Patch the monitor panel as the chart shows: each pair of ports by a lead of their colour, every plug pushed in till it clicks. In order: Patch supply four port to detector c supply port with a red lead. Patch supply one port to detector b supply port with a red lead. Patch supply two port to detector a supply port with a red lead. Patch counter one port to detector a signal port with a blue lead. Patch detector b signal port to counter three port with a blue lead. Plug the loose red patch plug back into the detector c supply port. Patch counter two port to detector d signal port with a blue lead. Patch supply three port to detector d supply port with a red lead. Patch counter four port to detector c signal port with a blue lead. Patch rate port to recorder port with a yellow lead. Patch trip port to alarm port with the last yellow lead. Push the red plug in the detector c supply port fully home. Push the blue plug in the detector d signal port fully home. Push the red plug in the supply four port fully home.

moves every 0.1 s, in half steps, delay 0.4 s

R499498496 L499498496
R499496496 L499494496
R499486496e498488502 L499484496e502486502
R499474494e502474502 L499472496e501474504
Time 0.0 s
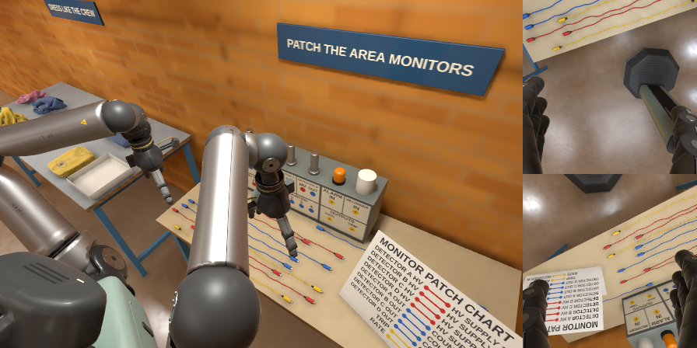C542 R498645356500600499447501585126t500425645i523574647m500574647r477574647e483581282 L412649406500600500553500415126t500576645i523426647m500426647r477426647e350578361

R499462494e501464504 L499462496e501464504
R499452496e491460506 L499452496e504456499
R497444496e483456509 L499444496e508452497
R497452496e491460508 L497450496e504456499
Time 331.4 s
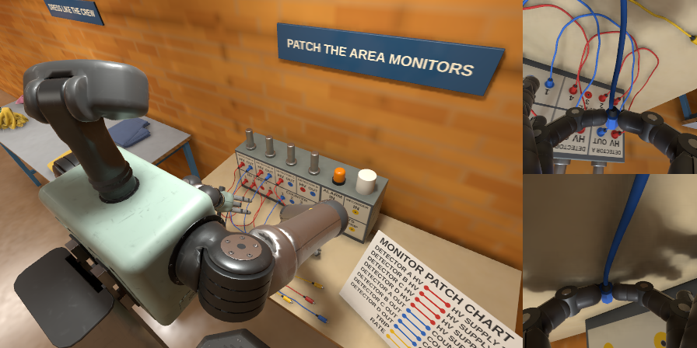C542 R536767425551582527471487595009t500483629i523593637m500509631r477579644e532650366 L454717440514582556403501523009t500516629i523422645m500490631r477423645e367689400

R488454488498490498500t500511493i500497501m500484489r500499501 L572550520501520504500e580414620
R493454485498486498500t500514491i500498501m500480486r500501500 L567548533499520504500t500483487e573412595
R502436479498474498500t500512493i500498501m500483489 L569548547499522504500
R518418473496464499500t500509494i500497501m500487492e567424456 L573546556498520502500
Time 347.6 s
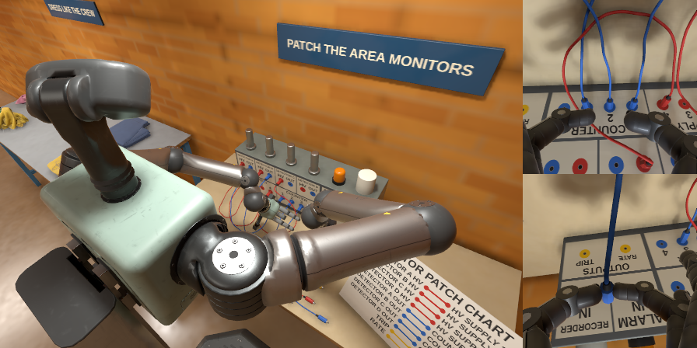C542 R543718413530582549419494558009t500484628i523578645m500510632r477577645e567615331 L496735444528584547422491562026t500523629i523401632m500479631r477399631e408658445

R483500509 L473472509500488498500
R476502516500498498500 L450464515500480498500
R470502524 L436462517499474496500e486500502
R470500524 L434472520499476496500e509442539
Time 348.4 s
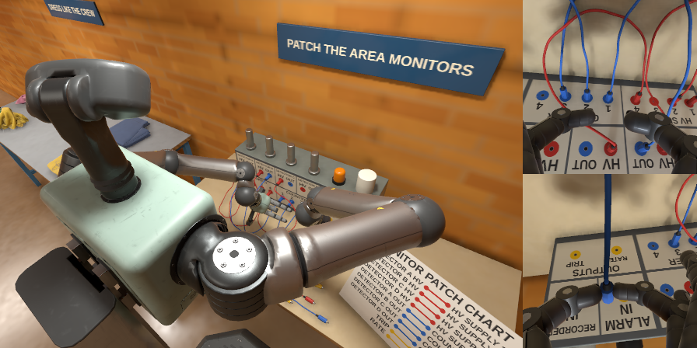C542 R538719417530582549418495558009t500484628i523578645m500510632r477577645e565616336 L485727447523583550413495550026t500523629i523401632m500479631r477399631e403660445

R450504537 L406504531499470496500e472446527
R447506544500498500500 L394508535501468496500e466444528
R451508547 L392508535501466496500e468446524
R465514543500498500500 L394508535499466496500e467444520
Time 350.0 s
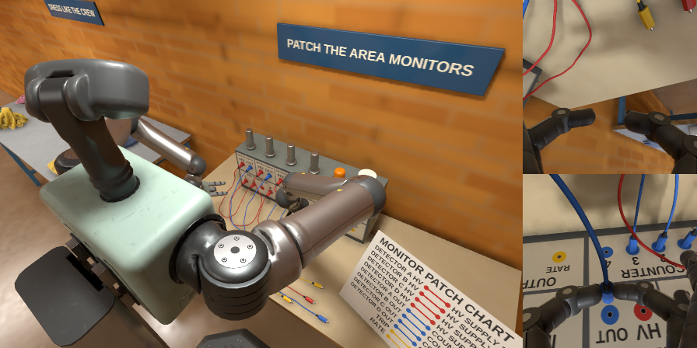C542 R524729444529582550417495556009t500484628i523578645m500510632r477577645e549626361 L415731471491582557403506476026t500523628i523401632m500479631r477399631e374624461

hold
hold
Rt500509495m500487493 L503496495
hold
hold
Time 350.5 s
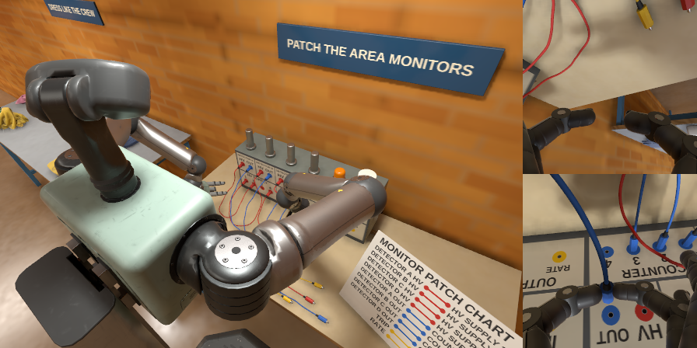C542 R524729444529582550417495556009t500484628i523578645m500510632r477577645e549627361 L415731471490582556403505475026t500523628i523401632m500479631r477399631e373624461

hold
R507492503503496508500
R512486510504492513500
R519482515503492518500t500510494m500486492
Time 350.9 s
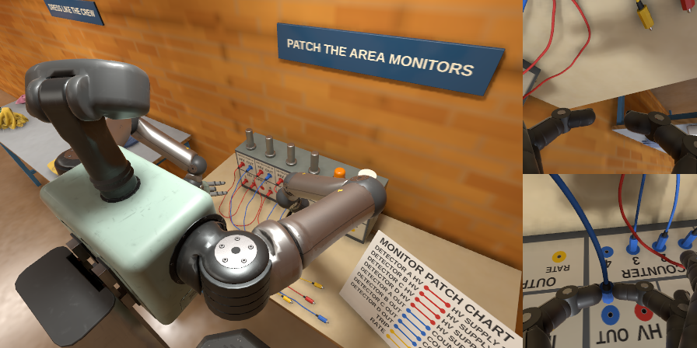C542 R524729444529582550417495556009t500483629i523578645m500510632r477577645e549627361 L416731471490582556403505476026t500523628i523401632m500479631r477399631e374624461

R520482519503492518500t500509494m500487492e517480483
R517488517504494510500 L500498498
R513494516503498504500
R506498509m500487493
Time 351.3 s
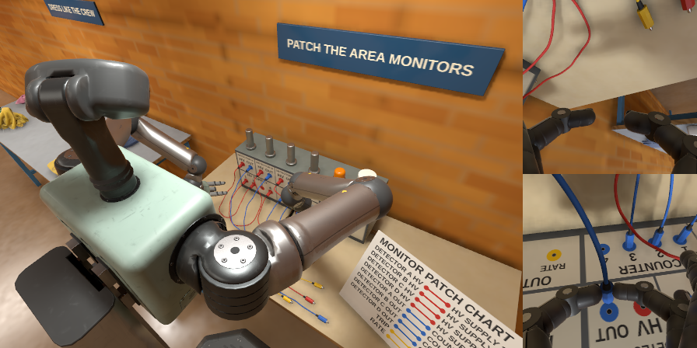C542 R526728446522583552416489553009t500484629i523578645m500510632r477577645e551625359 L416731471490582556403505476026t500523628i523401632m500479631r477399631e374624461

hold
R499498496
hold
hold
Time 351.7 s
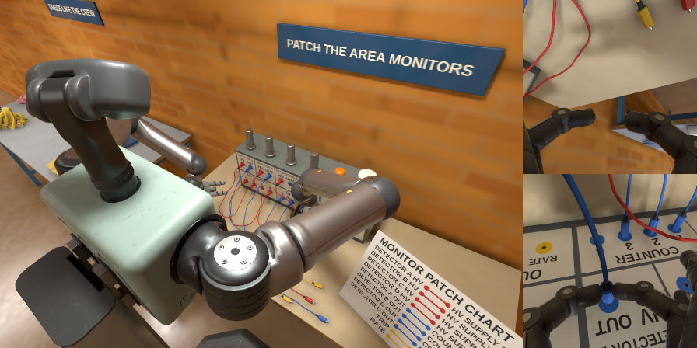C542 R529726450515583554415482550009t500484629i523578645m500510632r477577645e553623357 L416731471490582556403505476026t500523628i523401632m500479631r477399631e374624461

hold
hold
R501498496
hold
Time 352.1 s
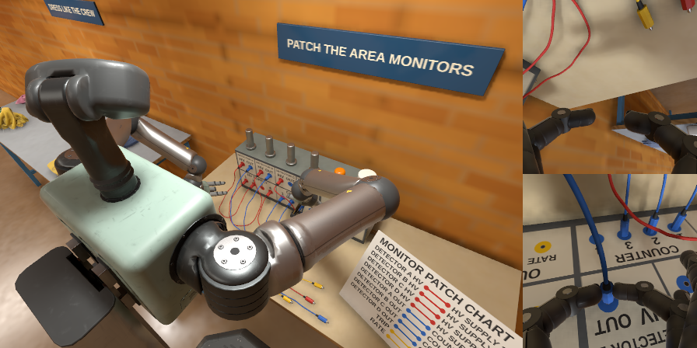C542 R529726450515583554415482550009t500484629i523578645m500510632r477577645e553623357 L416731471490582556403505476026t500523628i523401632m500479631r477399631e373624461

hold
R500498498
hold
R500498500
R503500504
R503500506
R505498507500498500500
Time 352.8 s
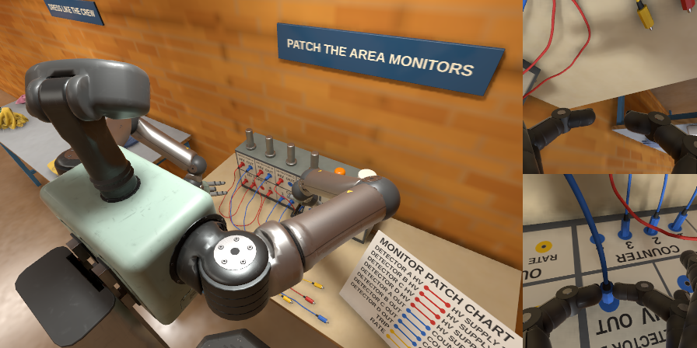C542 R529726450515583554415482550009t500484629i523578645m500510632r477577645e553623356 L416731471490582557403505476026t500523628i523401632m500479631r477399631e373624461

R507498507
R507496507500498500500t500510494m500486492
R505496507500498500500t500511493m500483489
Rt500513492m500481487
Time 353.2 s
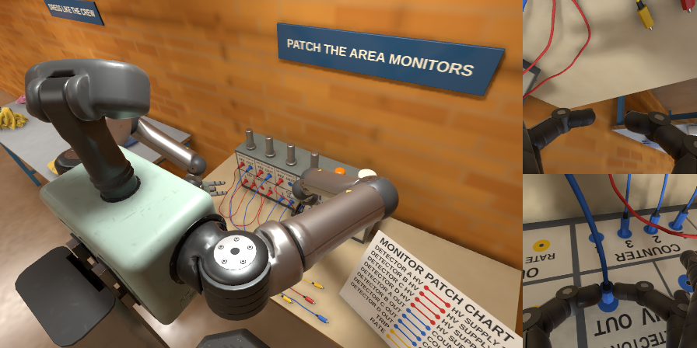C542 R530726451514583554415482550009t500484629i523578645m500510632r477577645e553623357 L416731471490582556403505476026t500523628i523401632m500479631r477399631e373624461

Rt500514491m500478485
Rt500516489m500476482
Rt500517488m500474480
R503496504t500510494m500484490
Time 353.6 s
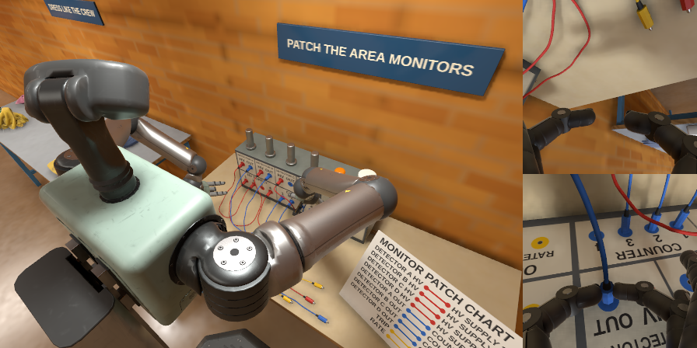C542 R531726452514583554414483549009t500484629i523578645m500510632r477577645e553623358 L416731471490582557403505476026t500523628i523401632m500479631r477399631e374624461

R500498500t500501500m500498500
R500498498t500499500m500501500
Rt500499500
R499498496t500499500m500501500
R495498493500504500500t500498500m500501500
R490500490500508500500t500495500i500502499m500505500r500502499
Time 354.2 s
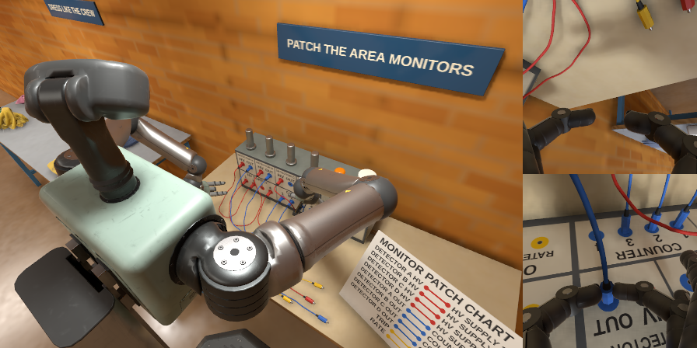C542 R531726452514583554414482549009t500483629i523578645m500510632r477577645e553623358 L416731471490582557403505476026t500523628i523401632m500479631r477399631e374624461

R490500488500508500500t500494500i500512494m500509499r500512494
R492500491t500496500i500514492m500507499r500514493
Rt500499500i500517490m500504499r500517490
Rt500501500i500512492r500513491
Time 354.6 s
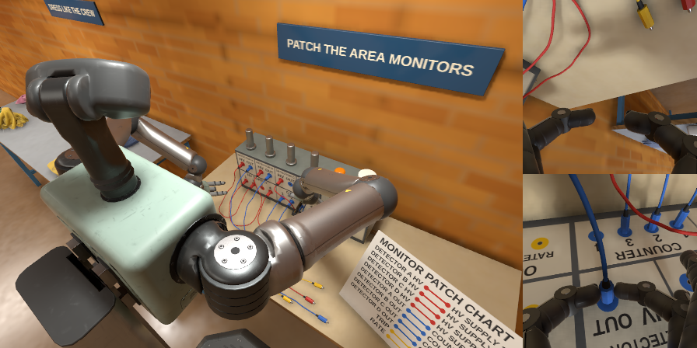C542 R530726452515583554415482550012t500482629i523578645m500512632r477577645e553623358 L416731471490582556403505476026t500523628i523401632m500479631r477399631e373624461

Rt500502500i500509494r500511492
Ri500507495r500507494
Rt500504501m500497500r500504496
R501500494t500505500i500502498m500495500
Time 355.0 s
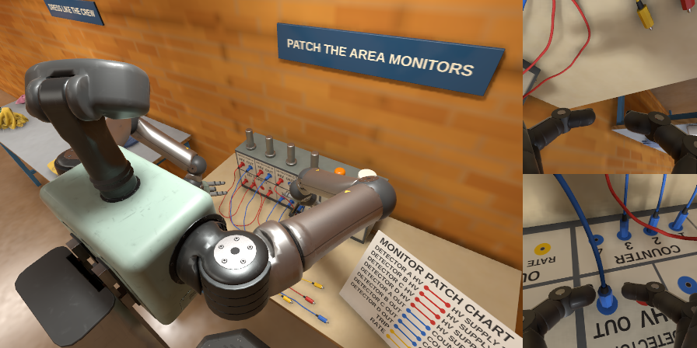C542 R529726450516583553417483553024t500477629i523594636m500519631r477593637e552624358 L416731471490582556403505476026t500523628i523401632m500479631r477399631e373624461

R501502494m500495500
Rt500504500m500495500
Rt500503500m500495500
Rt500503500m500495500
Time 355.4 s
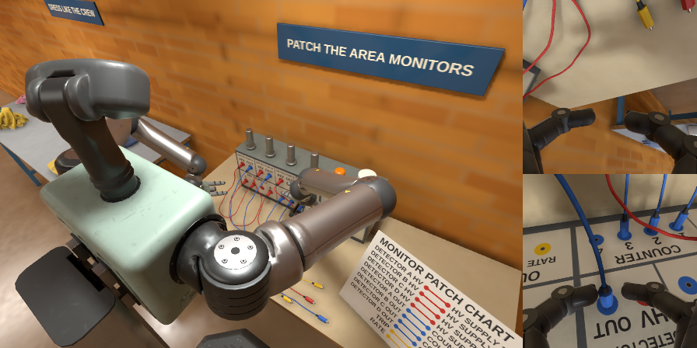C542 R529727450516583553417483553020t500480629i523601631m500518631r477599632e552624358 L416731471490582556403505476026t500523628i523401632m500479631r477399631e373624461

Rt500498500m500495500
Rm500495500
Rt500501498m500498498r500504496
Rt500505497i500500499m500495496r500502498
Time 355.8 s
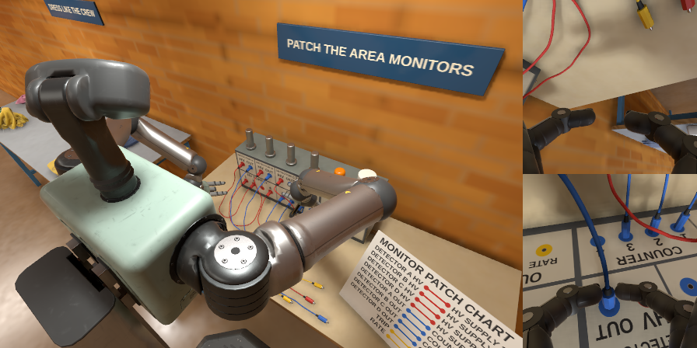C542 R529727450516583553417483553010t500484629i523600632m500512631r477598633e552624357 L416731471490582556403505476026t500523628i523401632m500479631r477399631e373624461

Rt500509496i500497502m500491493r500499501
Rt500509496i500495504m500489493r500496503
Ri500495504r500495504
R500496498t500510495i500496503m500487492r500495504
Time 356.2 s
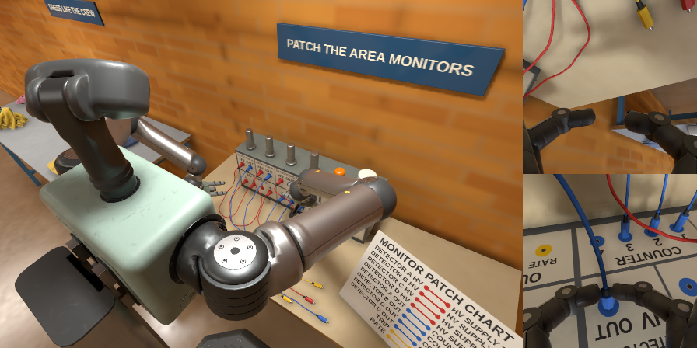C542 R529727450516583553417483553008t500483629i523600632m500508631r477598633e552624357 L416731471490582556403505476026t500523628i523401632m500479631r477399631e373624461

R500492502r500495504
R503490506i500498501r500497502
R506490509t500511494i500498501m500485491
R510492512502502500500t500513492m500482488
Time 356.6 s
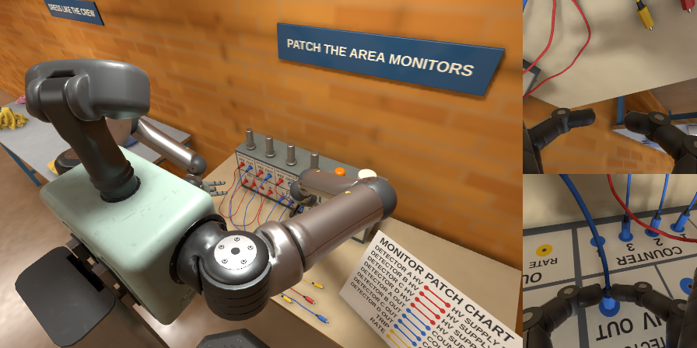C542 R529727450516583553417483553006t500485629i523592638m500508630r477593637e552624357 L416731471490582557403505476026t500523628i523401632m500479631r477399631e373624461

R513494516t500515491i500497502m500479486r500501499
R515494518t500517489i500495503m500477483
R513496518t500519487m500475480
R514494520t500520486i500498501m500473479r500503498
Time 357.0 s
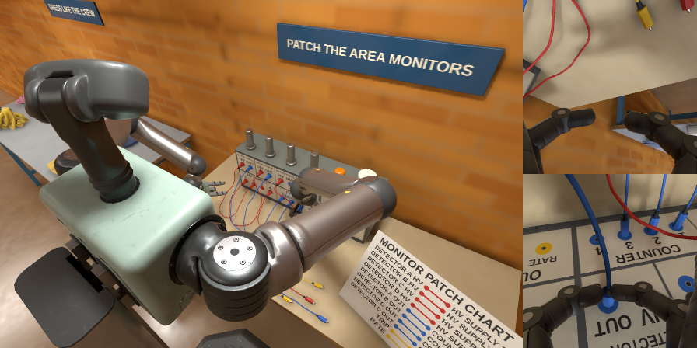C542 R529726450516583553417483553006t500485629i523589640m500508630r477588641e552624358 L416731471490582557403505476026t500523628i523401632m500479631r477399631e374624461

Ri500498501
hold
Ri500498501
hold
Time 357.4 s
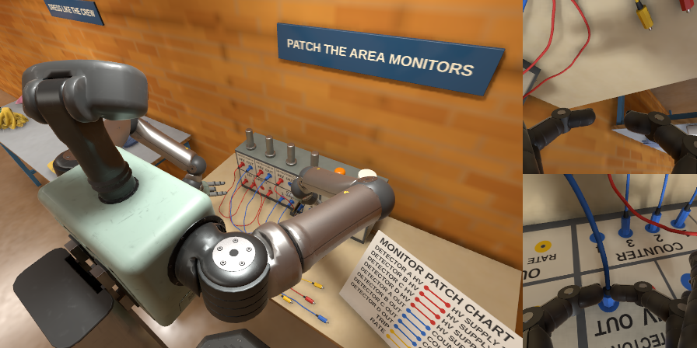C542 R530726451516584552417483553006t500485629i523585642m500508629r477585643e552624358 L416731471490582557403505476026t500523628i523401632m500479631r477399631e374624461

R511494516t500514492m500481488r500502499
R505496503t500503498i500501500m500495498r500501500e500494502
R499498494t500499500m500500501
R497498494m500501500
R497498492t500499500
R494498491t500498500i500501499m500502500r500501500
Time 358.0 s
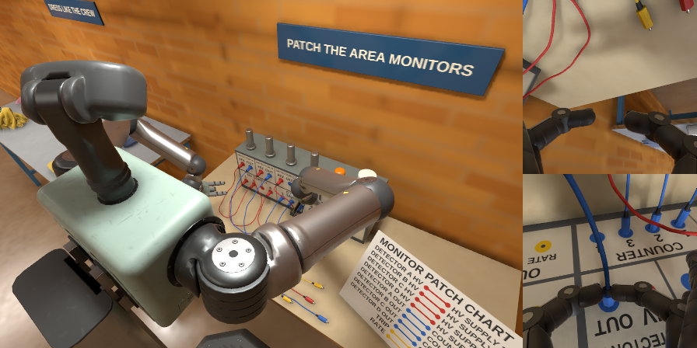C542 R530726451516583553417483553006t500485629i523583643m500508629r477586642e552624358 L416731471490582557403505476026t500523628i523401632m500479631r477399631e374624461

R492498491t500496500i500503498m500505501r500503498
R495498493t500494500i500509494m500510501r500508495
Ri500512492r500510494
Rt500498499i500512491m500507500r500509494
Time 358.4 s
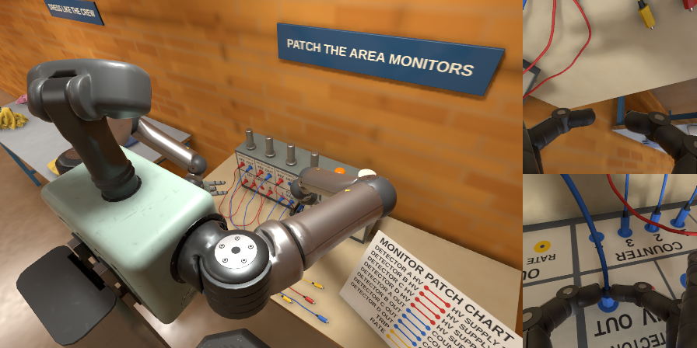C542 R530726451517583553417482553007t500484630i523584643m500508629r477585643e552623358 L416731472490582556403505475026t500523628i523401632m500479631r477399631e374624461

Ri500510492r500507495
R499494496i500506494r500505496 L501498496
R497480494t500499500i500507494m500503500r500505496 L501502494
R494464491i500504496 L503504493
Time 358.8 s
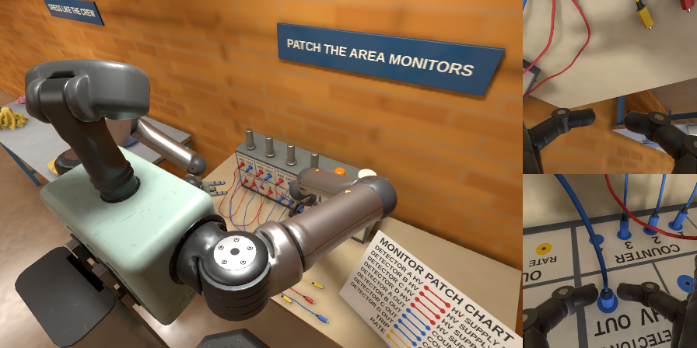C542 R529726450517583553417482553019t500479630i523591638m500516630r477591639e552624358 L416731471490582557403505476026t500523628i523401632m500479631r477399631e373624461

R489452482i500504496r500504496 L503506493502502498500
R482450469i500502498r500504497e512466490 L503508491
R475454452500502500500e514468485 L502510489
R474468433500508498500t500499500e513484481 L504514489500502498500
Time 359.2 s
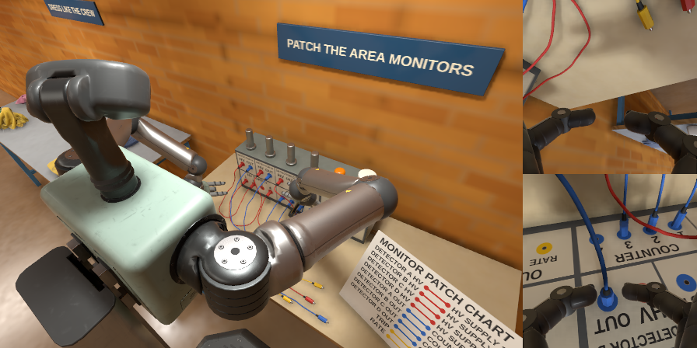C542 R528725450517583553417482553023t500478628i523599633m500519630r477598634e553623357 L416731471490582556403505476026t500523628i523401632m500479631r477399631e374624461

R492500418497520496500 L506516487502504498500
R507528410497530496500 L506518487502504498500
R518548405497534494500 L508522486
R524554406497536494500 L507522484499504496500e490520492
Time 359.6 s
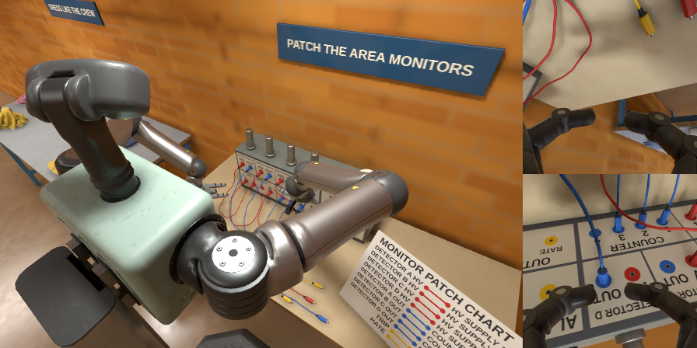C542 R525714443517583553417482554026t500478629i523603629m500521630r477601631e556616354 L417733470491582557403506476026t500523628i523401632m500479631r477399631e374626461

R526558404497536494500e493546495 L509522484501504496500e480524491
R522554407495536493500 L505522485501504496500
R522554407495536493500 L506520487
R524556406495536495500 L506518489502504498500
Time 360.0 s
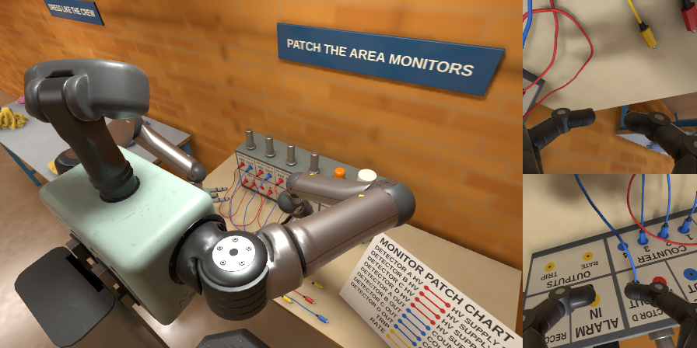C542 R525719425529583548429485569027t500477629i523603629m500521630r477603629e558621350 L418738468494582558403508479026t500523628i523401632m500479631r477399631e376629460

R526558406495536495500 L506514489500504498500
R525556408495536495500e484552491 L504512489500504498500
R522550415495534497500e483528507 L504510489
R518544426495530497500e486518511 L503508491e496510499
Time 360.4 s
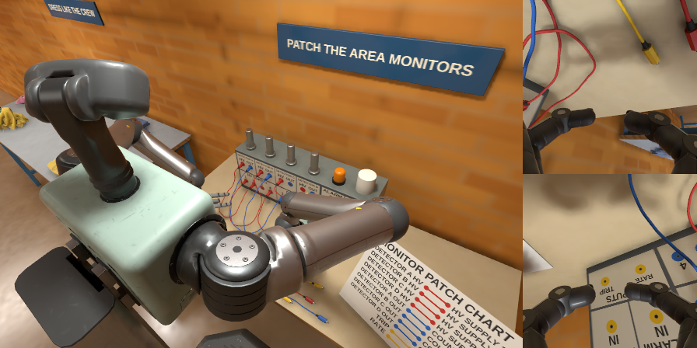C542 R531731404544583536449490586027t500477629i523603629m500521630r477603629e557632347 L419743465497581558402510481026t500523628i523401632m500479631r477399631e374633459

R513530449495520497500e490518504 L501506494500500498500e487510496
R508520464496514499500 L499504496e489506498
R503506483 Le496502499
L502498498
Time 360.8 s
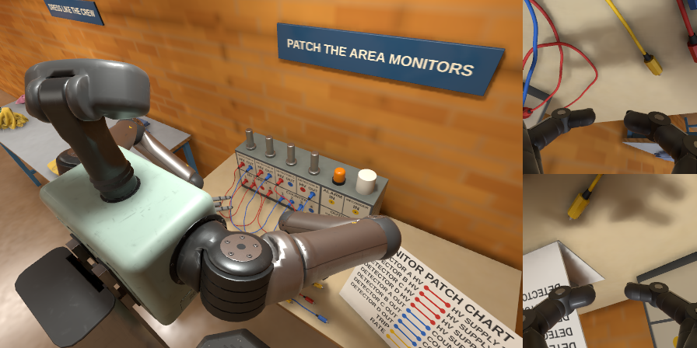C542 R537743385553582520473494596027t500477629i523603629m500521630r477603629e554642345 L421746463499581558402511483026t500523628i523401632m500479631r477399631e375634459

R500500498
hold
B498501500
B489504500
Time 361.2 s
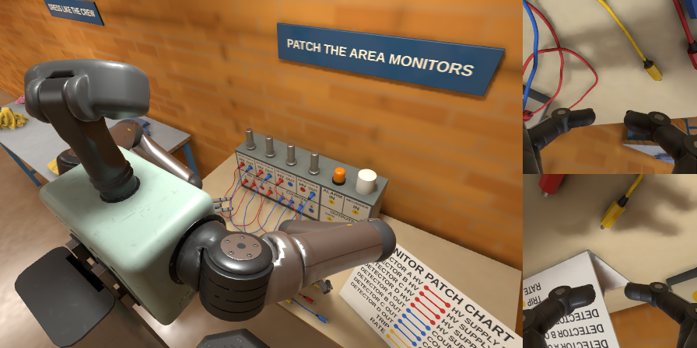C542 R539748377556582512484497599027t500477629i523603629m500521630r477603629e552645345 L421747462500581558402512483026t500523628i523401632m500479631r477399631e373635458

B474508500
B460512500
B453514500
R490492492502500498500 B455514500
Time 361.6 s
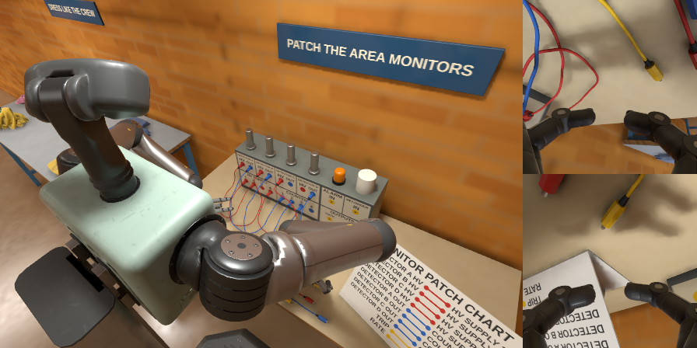C542 R539748377556582512484497599027t500477629i523603629m500521630r477603629e552645345 L421748462500581558402512483026t500523628i523401632m500479631r477399631e373636458

B464511501
B478507501
hold
hold
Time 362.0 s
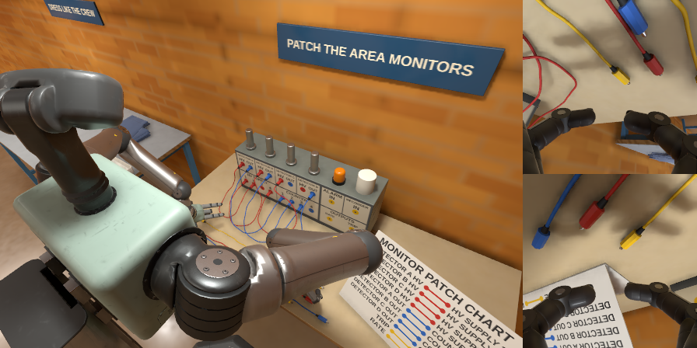C542 R526748367556582512484497599027t500477629i523603629m500521630r477603629e540645335 L408747453500581558402512483026t500523628i523401632m500479631r477399631e360636448

hold
hold
hold
hold
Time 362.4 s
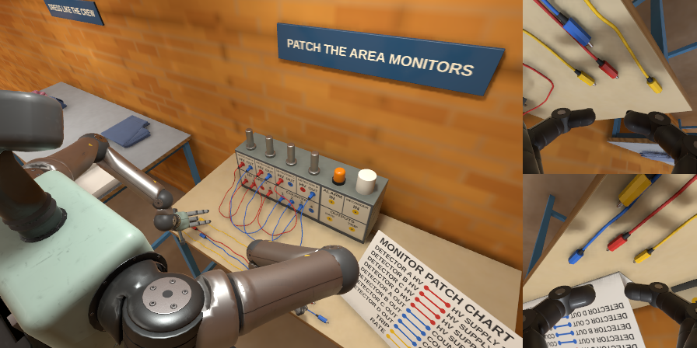C542 R516747360557581513484496599027t500477629i523603629m500521630r477603629e531645329 L398747446500581558402513483026t500523628i523401632m500479631r477399631e351636442

hold
hold
hold
hold
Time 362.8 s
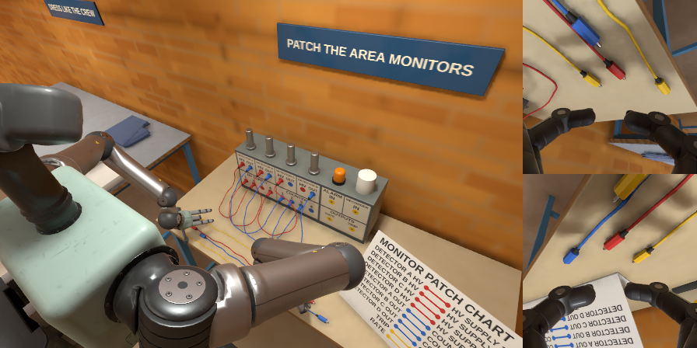C542 R518748361556582512484496599027t500477629i523603629m500521630r477603629e531645329 L400747447500581558402512483026t500523628i523401632m500479631r477399631e351635442

R500498498500508500500 L502498498500494500500
R500496500500516500500e490494524 L502496502500484500500
R503494506500526500500e482480548 L503496508500474500500
R508494511500536500500e476472559 L508496511500466500500
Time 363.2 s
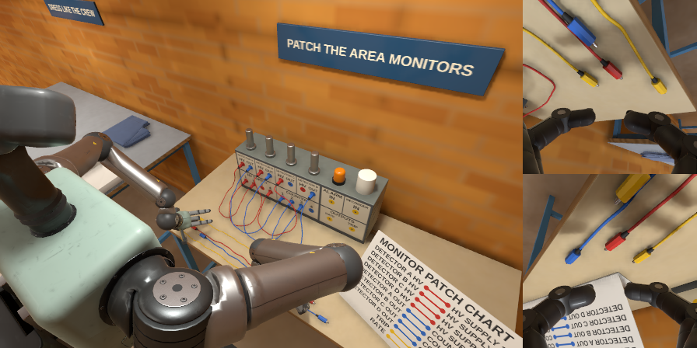C542 R518748361556582512484497599027t500477629i523603629m500521630r477603629e531645329 L399748447500581558402512483026t500523628i523401632m500479631r477399631e351635442

R511502514500542500500e474480551 L511504514500462500500
R513514514500542500500e476494537 L511516516502460502500
R512530512500538502500e473506531 L512530512502464502500
R512540510500532502500e469512530 L512538508500470502500
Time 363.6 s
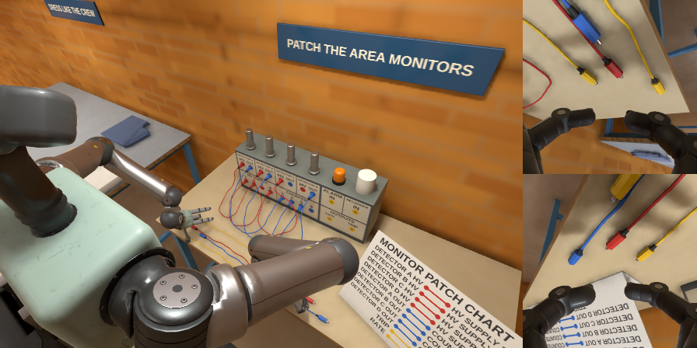C542 R518747362557582506495496600027t500477629i523603629m500521630r477603629e529643334 L400747448494582558405512473026t500523628i523401632m500479631r477399631e352641440

R508538509500522500500e473516519 L507536507500478500500
R503530506500514500500e479518510 L505528505500486500500
R500516502 L500514502
hold
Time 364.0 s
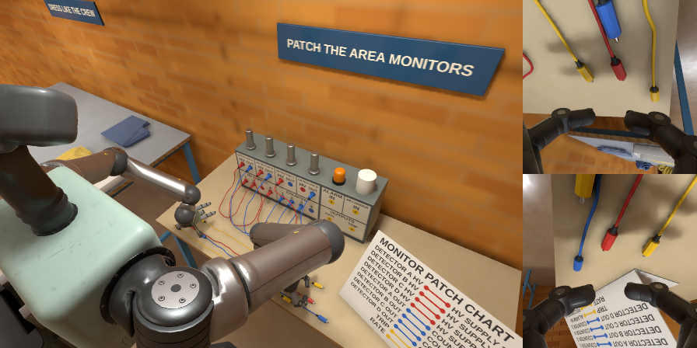C542 R521751365556582488525496597027t500477629i523603629m500521630r477603629e523641344 L402751451478581554416512447026t500523628i523401632m500479631r477399631e363650437

hold
hold
R498510498500494500500 L500512498
R496520501500488500500 L498524498498498502500
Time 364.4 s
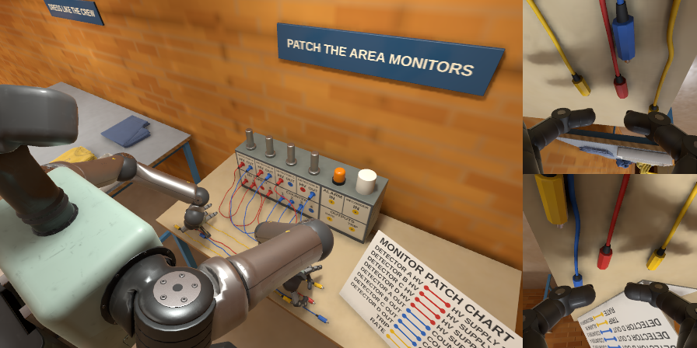C542 R522758366554582481537497593027t500477629i523603629m500521630r477603629e518645347 L403757453471581551422511438026t500523628i523401632m500479631r477399631e368654435

R496528501502486500500 L498530498
R496530501502488500500 L498528500498500502500
R496528499 L500526498
R498522498e491520493 L500522498
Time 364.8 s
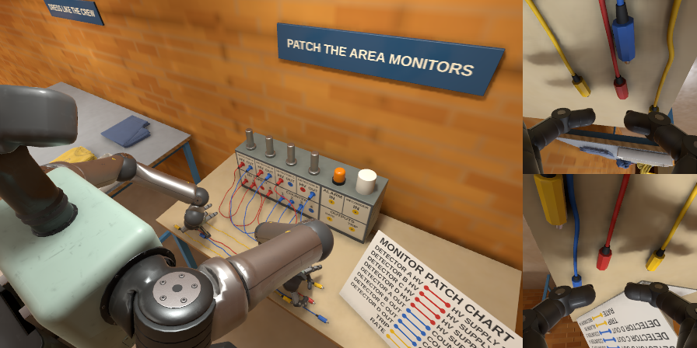C542 R522759366555582483535497594027t500477629i523603629m500521630r477603629e518645346 L403758453472581551422511438026t500523628i523401632m500479631r477399631e368654435

R499518496500498500500e494520489 L498516498
R502514498e496518490 L500512498
R500508498 Li500495495
Li500495495
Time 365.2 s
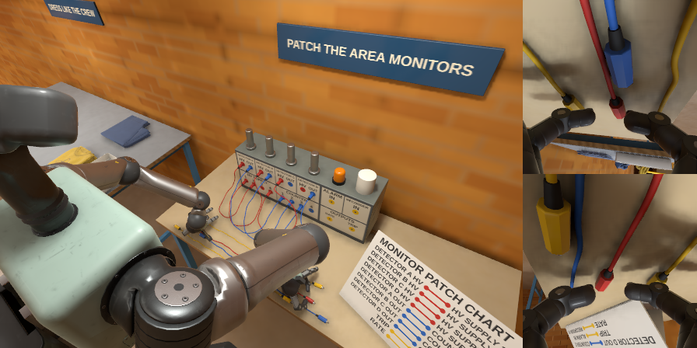C542 R521765367556582487528496596027t500477629i523603629m500521630r477603629e516649346 L403765453470581549423509437026t500523628i523401632m500479631r477399631e370657433

Ri500497503 Lt500501501i500495495
Li500495495
Rt500500501i500496504 Lt500501502i500495495
Ri500497503 Li500495495
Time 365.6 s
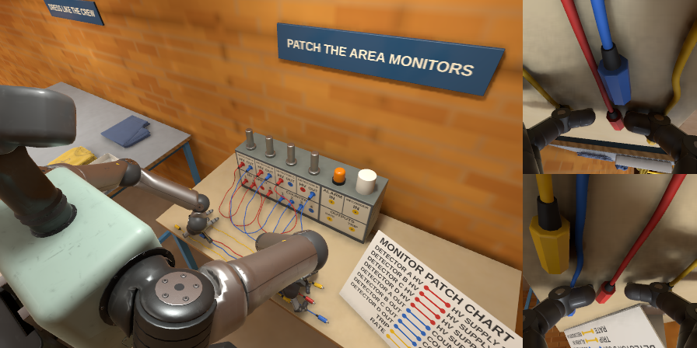C542 R521768367556582488527495596027t500477629i523605627m500521630r477603629e516652344 L403768453470581550423510437026t500522628i523400631m500479631r477399631e371658432

Ri500498502 Li500495495
Lt500502502i500498498
Ri500496503 Li500501501r500498498
R498506498t500504500i500498502m500497500 L502504498t500497501m500504500
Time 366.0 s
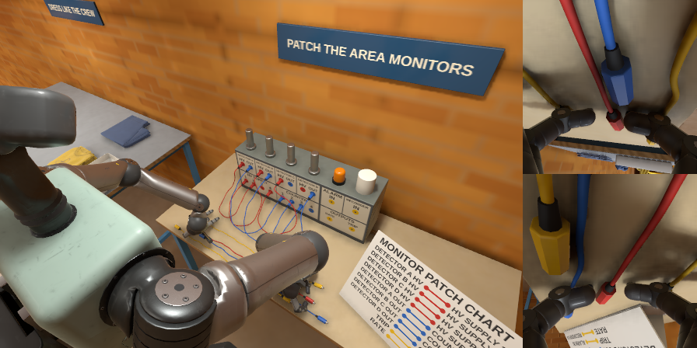C542 R521768367556582489527495596027t500477628i523605627m500521630r477603629e516652344 L403768453470581549422509438026t500522628i523398629m500479631r477399631e371658432

R496508501t500505500m500495500 L501506496t500496501m500505500
R496510501 Lm500505500r500498498
Rm500495500 Lt500497501m500505500
Rm500495500 Lt500497501m500505500r500498498
Rm500495500 Lm500505500
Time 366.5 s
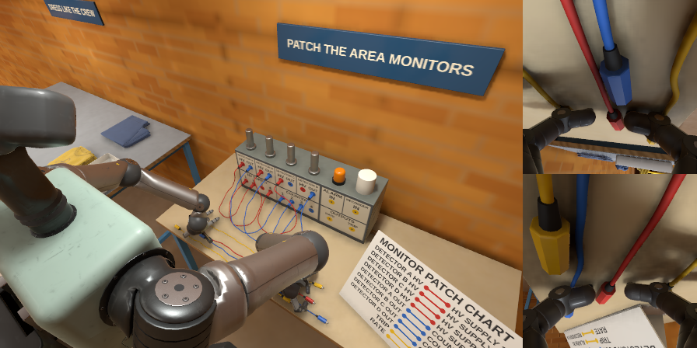C542 R521768367556582489527495596026t500477629i523605627m500521630r477603629e516652344 L403768453469581549422509438025t500522628i523397629m500479631r477399631e371658432

Rt500504500m500495500 Lt500497501m500505500
Rm500495500 Lt500496500m500505500
Rt500505500m500500501 Lt500501500m500501500
Rt500502500m500498499r500499501 Lt500498499i500501501m500504498r500498498
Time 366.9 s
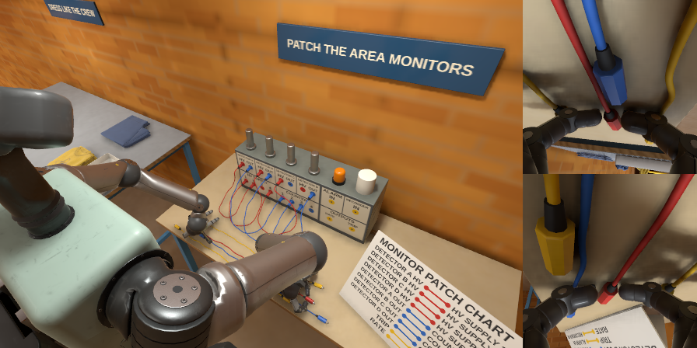C542 R521768366556582488527495596018t500479629i523606626m500515630r477603629e516652344 L402768452469581549422509438016t500519628i523397629m500486631r477400631e371658432

Rt500504499i500494505m500494497r500496504 Lt500495498i500504503m500507496r500501501
Rt500506498i500492507m500491495r500494505 Lt500493498i500507506m500509495r500505504
R496508503i500493506r500494505 Lr500507505
Ri500494505r500494505 Lr500507505
